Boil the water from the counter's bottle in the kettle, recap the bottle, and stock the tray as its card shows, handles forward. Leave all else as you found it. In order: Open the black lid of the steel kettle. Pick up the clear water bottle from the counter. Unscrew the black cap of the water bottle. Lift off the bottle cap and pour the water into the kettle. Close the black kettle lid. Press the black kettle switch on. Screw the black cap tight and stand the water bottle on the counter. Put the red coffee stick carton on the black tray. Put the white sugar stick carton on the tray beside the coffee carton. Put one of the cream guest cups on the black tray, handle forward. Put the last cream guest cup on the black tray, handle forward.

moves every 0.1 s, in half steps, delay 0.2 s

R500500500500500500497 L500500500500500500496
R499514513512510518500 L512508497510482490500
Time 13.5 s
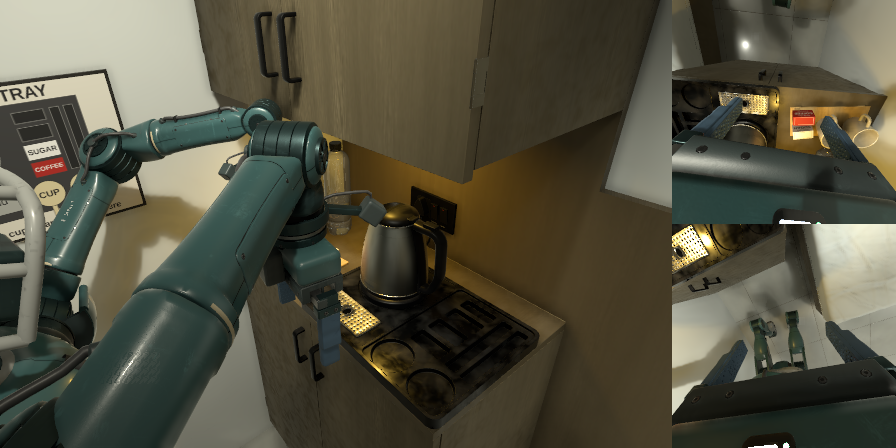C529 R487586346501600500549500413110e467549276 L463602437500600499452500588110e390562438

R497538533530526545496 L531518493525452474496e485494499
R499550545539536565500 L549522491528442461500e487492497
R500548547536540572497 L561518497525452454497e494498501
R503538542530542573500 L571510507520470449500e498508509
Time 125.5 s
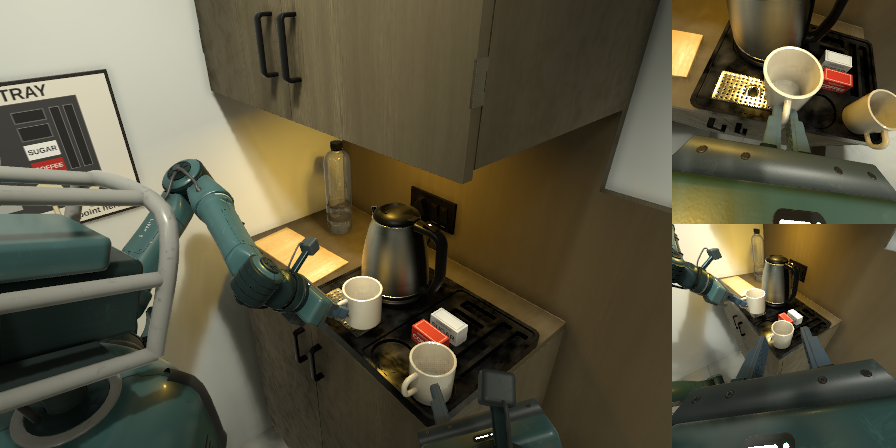C529 R531596332506532595595468505046e508610215 L496631404558568545561500421008e424580440

hold
L502500498
hold
hold
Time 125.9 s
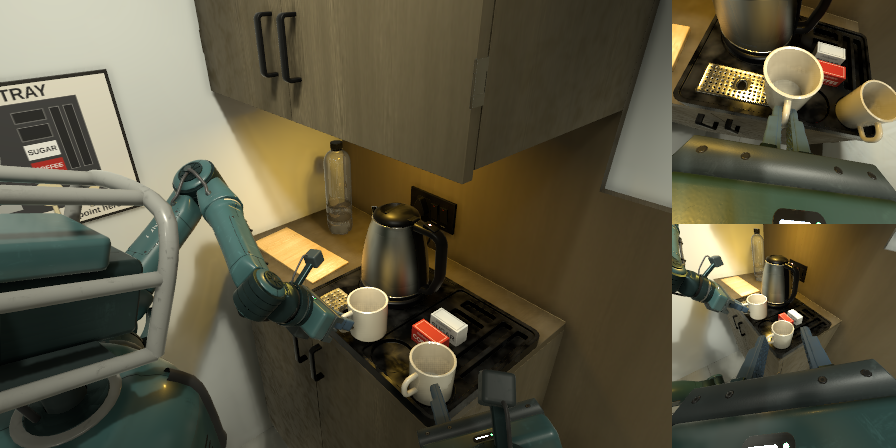C529 R531596332505532595595468505046e508610215 L499634399559568544560500420008e430579438

L500498498502500500500
hold
L500498500
hold
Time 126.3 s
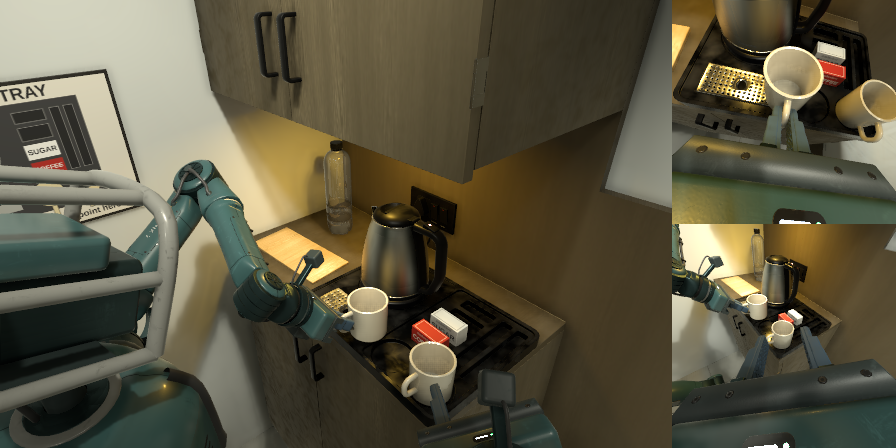C529 R531596332506532595595468505046e508610215 L499634399559568544560500420008e430579437

hold
hold
L512500487
L525502474
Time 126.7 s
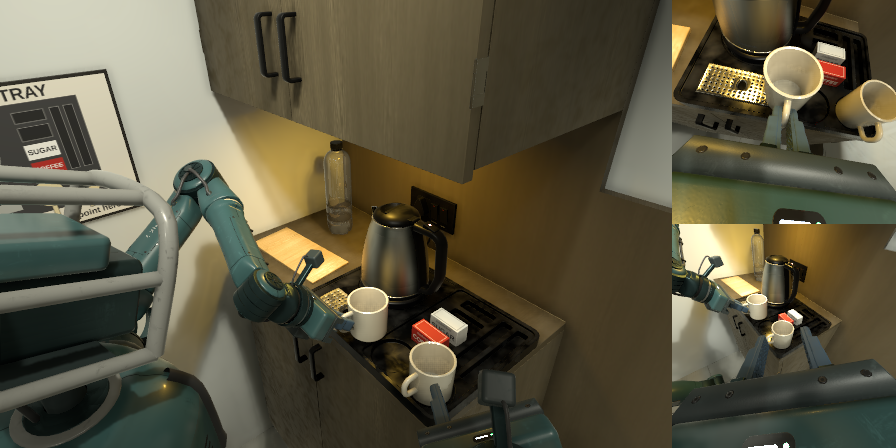C529 R531596332506532595595468505046e508610215 L499634399559568544560500420008e430579437

L532504469
L530504469
L529504471500498498500
L527504472e535496472
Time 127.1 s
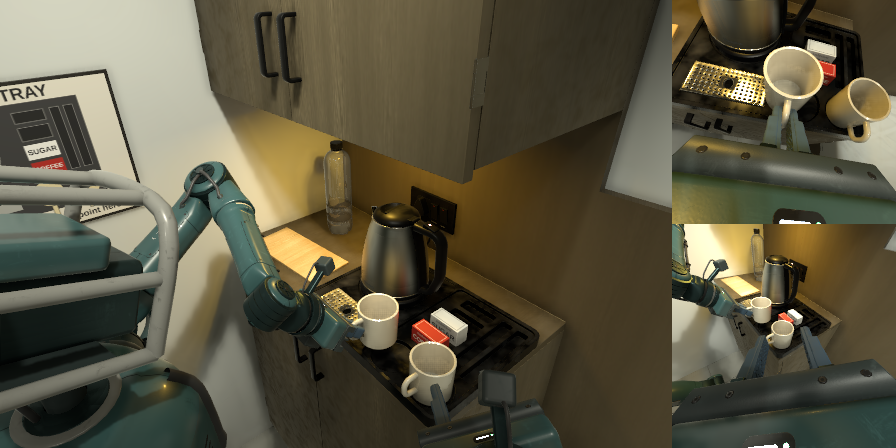C529 R531596332506532595595468505046e508610215 L504634394558568544560500420008e436579434

L522508477e528496476
L513510485
L505512495
L502514500
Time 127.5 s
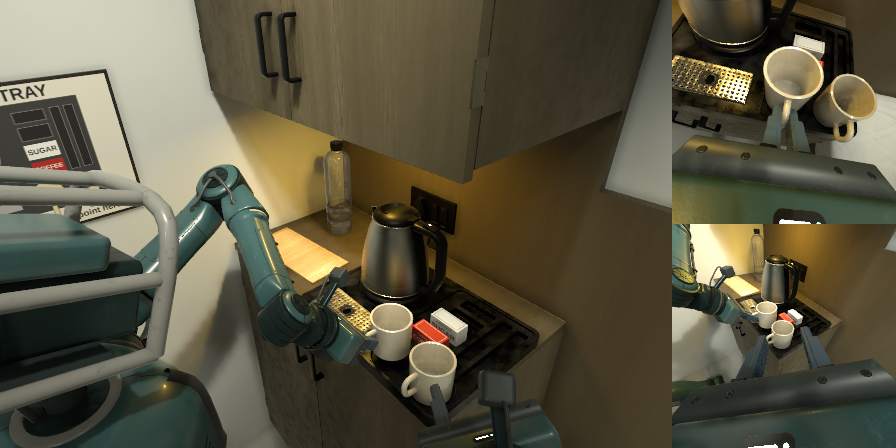C529 R531596332506532595595468505046e508610215 L509636388558568545561500421008e444579428

L500514500
L500512500
L500512500
L500512500
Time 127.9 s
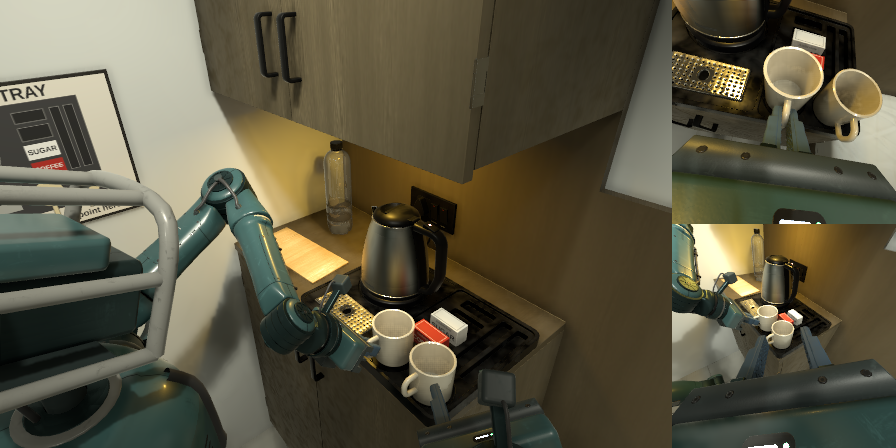C529 R531596332506532595595468505046e508610215 L510639388558568544561500421008e446580428

hold
L500502498500500500527
hold
hold
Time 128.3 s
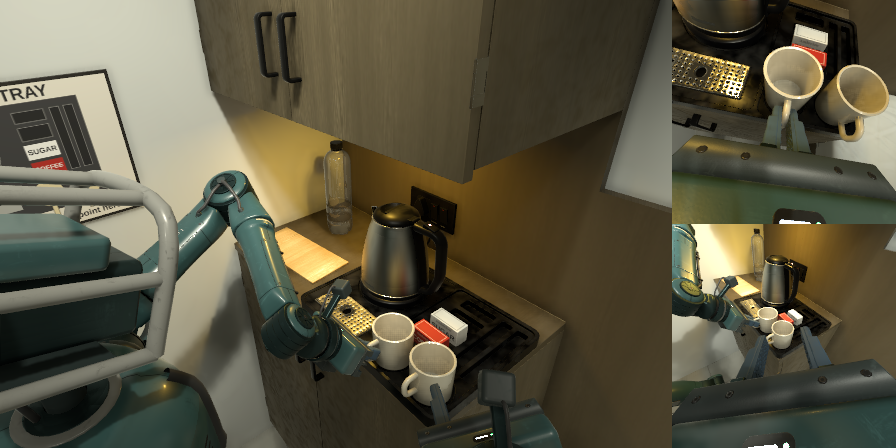C529 R531596332505532595595468505046e508610215 L510641388558568545561500421008e447582428

hold
hold
hold
hold
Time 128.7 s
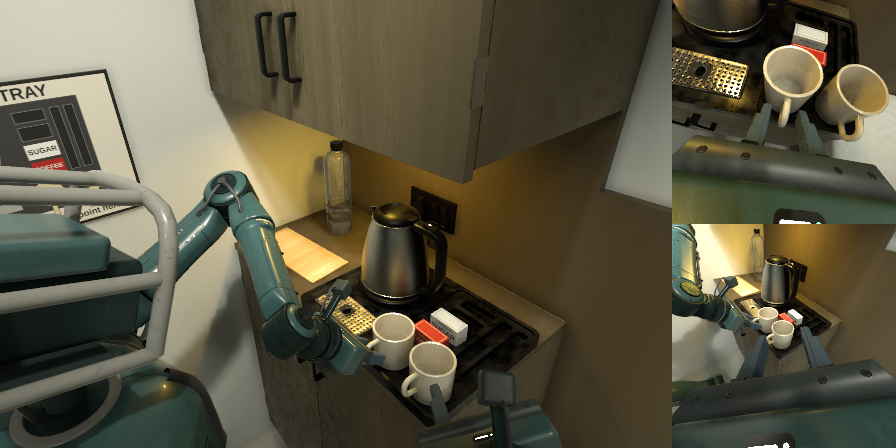C529 R531596332505532595595468505046e508610215 L510641388558568545561500421035e447582428

hold
L486482491
L471466482
L465460489500502500500
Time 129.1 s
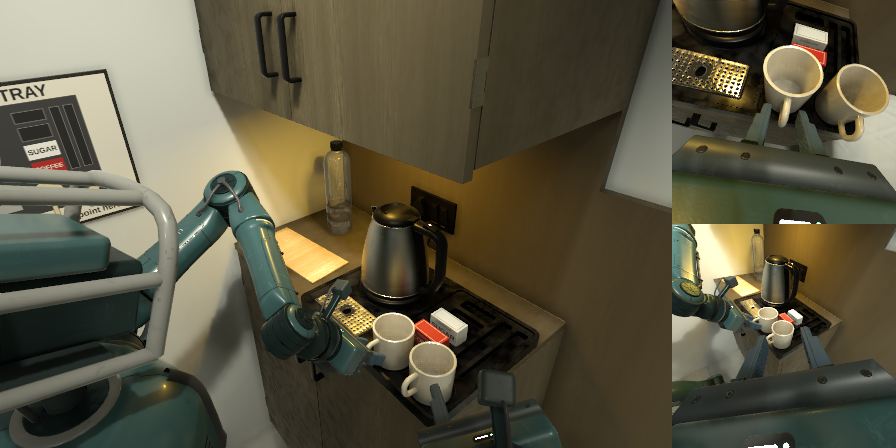C529 R531596332506532595595468505046e508610215 L509641388558568545561500421035e447582428

L466462505500506502500
L466464532500510502500
L466464552498514502500
L465464567498516502500e388508561
